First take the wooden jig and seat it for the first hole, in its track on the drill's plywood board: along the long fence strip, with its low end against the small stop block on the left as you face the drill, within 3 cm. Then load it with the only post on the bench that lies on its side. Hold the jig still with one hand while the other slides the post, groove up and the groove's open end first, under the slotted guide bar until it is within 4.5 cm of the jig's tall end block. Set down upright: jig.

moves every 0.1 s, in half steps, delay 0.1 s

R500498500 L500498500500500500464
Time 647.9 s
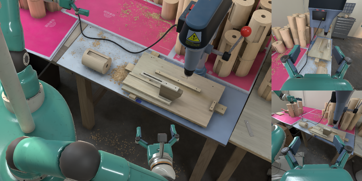C554 R528750396494521598600495507096e478691338 L469746536597510477477497403096e398681512

L507506493501502502500
L521518480503504508500
L537532465506506513500
L550544452508508516500
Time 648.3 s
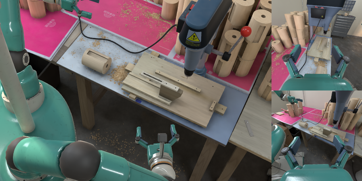C554 R528751396494521598600495507096e478691338 L473750532596515475475498403080e399681513

L558552445510510520500
L561554443509510523500
L561554443509510523500
L561556443509512523500
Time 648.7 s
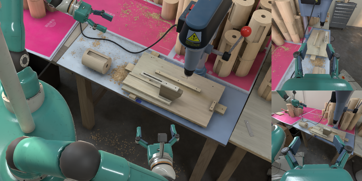C554 R528751396494521598600495507096e478691338 L485761522591529470469500405060e404682514

L561556443509512523500
L561556443511510521500
L563556442511510521500
L563556442511510521500
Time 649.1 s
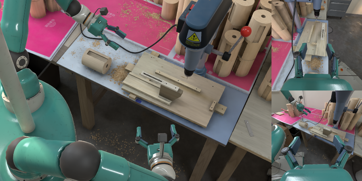C554 R528751396494521598600495507096e478691338 L498773510582545465461501408060e415685516

L561554446510510520500
L557550448507510519500
L548540456506508517500
L535530469506506513500
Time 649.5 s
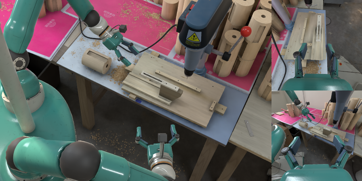C554 R528751396494521598600495507096e478691338 L511785498572559462453500412060e429689516

L520516483504502507500
L507506493
L501498497
L499496498500500500500
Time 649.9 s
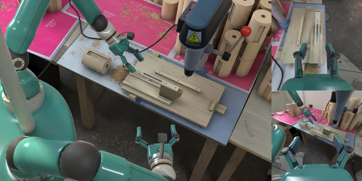C554 R528751396494521598600495507096e478691338 L515789495568563463452500412060e436692515

hold
hold
L498498501
hold
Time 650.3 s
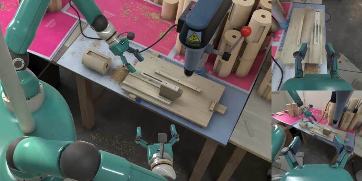C554 R528751396494521598600495507096e478691338 L515788495568563462452500412060e436691514

L502502499
L514514492
L527526486
L532534483
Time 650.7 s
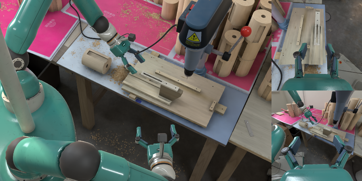C554 R528750396494521598600495507096e478691338 L517791494568563462452500412060e438693515

L533534482
L529532482
L524526485
L514514492
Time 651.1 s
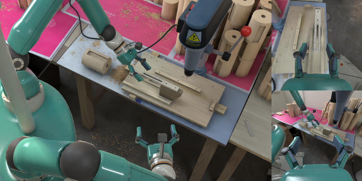C554 R528751396494521598600495507096e478691338 L524799490568563462452500412060e446699515

hold
R497496499
L498496501500500500460
L500496500500500500460
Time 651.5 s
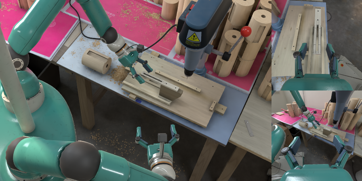C554 R528750396494521598600495507096e478691338 L525800489568563462452500412060e449701514

L500498500500500500460
L499498498500500500460
L497498499500500500462
hold
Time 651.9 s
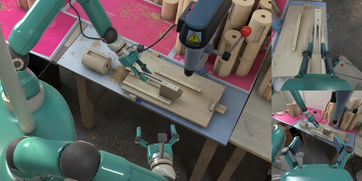C554 R528750396494521598600495507096e477691338 L525800489568563462452500412021e449701514

hold
hold
hold
hold
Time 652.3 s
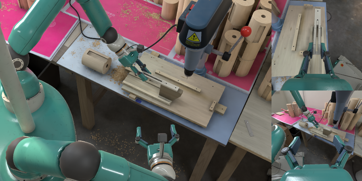C554 R528750396494521598600495507096e477691338 L525800489568563462452500412021e449701514

hold
hold
L498496501
L498494501
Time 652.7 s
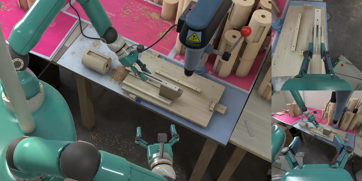C554 R528750396494521598600495507096e477691338 L525800489568563462452500412021e449701514

hold
hold
L502494496
L514494484
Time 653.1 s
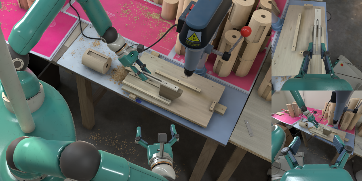C554 R528750396494521598600495507096e477691338 L525800489568563462452500412021e449701514

L530492469
L552492458
L570494454
L578496454
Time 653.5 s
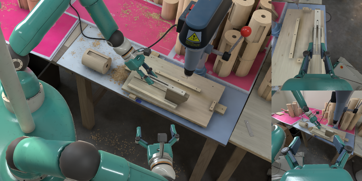C554 R528750396494521598600495507096e477691338 L534799483568563463452500412021e453702510

L573496458
L559494466
L542494476
L520496487
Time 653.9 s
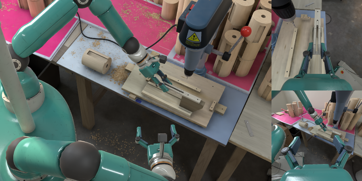C554 R528750396494521598600495507096e477691338 L548799474567564462452500412021e462706503

L505496497
hold
hold
hold
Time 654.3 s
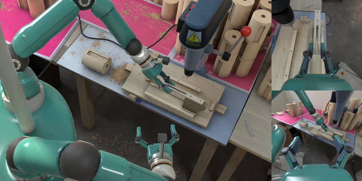C554 R528750396494521598600495507096e477691338 L550799473568563462452500412020e464707502

L509496523
L521496546
L526498561
L526498561
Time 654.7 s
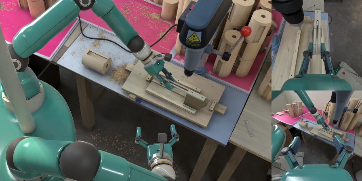C554 R528750396494521598600495507096e477691338 L553799481568563462451499413020e464710505

L518498552
L510498539
L499500524
L490500514
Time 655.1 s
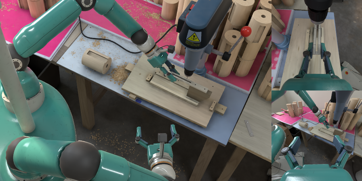C554 R528750396494521598600495507096e477691338 L556799489568563462451499413020e464713508

L490500506502500499500
hold
hold
hold
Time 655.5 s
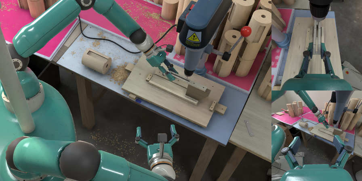C554 R528750396494521598600495507096e477691338 L555800490568563462451500413020e463713509

L498498501500500500521
hold
hold
hold
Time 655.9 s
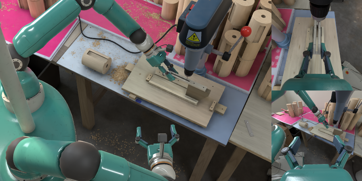C554 R528750396494521598600495507096e477691338 L555800491568563462451500413024e463713509

hold
hold
R504504510498502501460 L490488504
R514518527496506500460 L475472513
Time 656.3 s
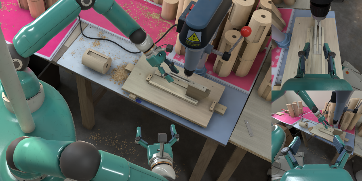C554 R528751396494521598600495507096e477691338 L554800491568563462451500413042e463713509

R525532548492512503460 L454458524500500500540
R534544563489518505500 L431458533501500502540
R539550575486520504460 L413470538503500501540
R542554580486522504460 L402490539503500501540
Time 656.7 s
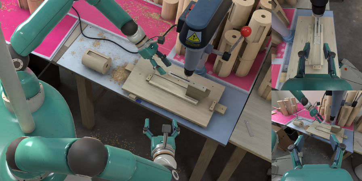C554 R535759407502527596600498498072e481692342 L543792496568563463452500412044e455705512

R545554580486522504460 L397506538504502502540
R545556580486522504460 L395510539504502502537
R546556582486524504465 L395510539504500502500
R545556580486524504500 L395512539504500502500
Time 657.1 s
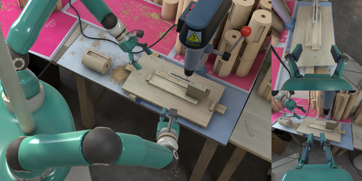C554 R544771425515537592599501483014e489696351 L522793505568565465452503412092e442698517

R545556580483522503500 L396512536504502502500
R547556579484522505500 L396512536505502504500
R545554580486524504500 L395510539505500504500
R545554580486524504500 L395512539506500501500
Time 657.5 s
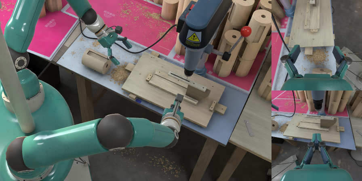C554 R554784442527547584595502468000e496702364 L500796513566567467452505413096e429694522

R545556580486522504500 L395512539506500501500
R546556578488520503500 L395512539504500502500
R544560574489516502500 L397510538504502502500
R539562567493510500500 L400510536505502504500
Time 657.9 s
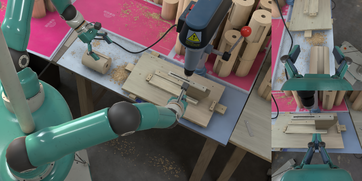C554 R563796459537556574589501455000e502712380 L477799521566568469452507413096e416692525

R532556555497506499500 L414510532
R525544541 L435508524502500503500
R516526526 L460504515
R509510511 L481500507
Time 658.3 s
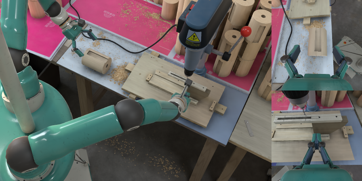C554 R569808470539558572588500452000e505725392 L461801528565570471452509413096e406692526

hold
hold
hold
hold
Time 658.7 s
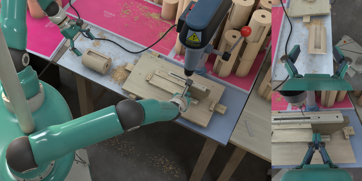C554 R570809470540557572588500452000e506728394 L460801528565571471451509413096e405692526

hold
hold
R499494498
hold
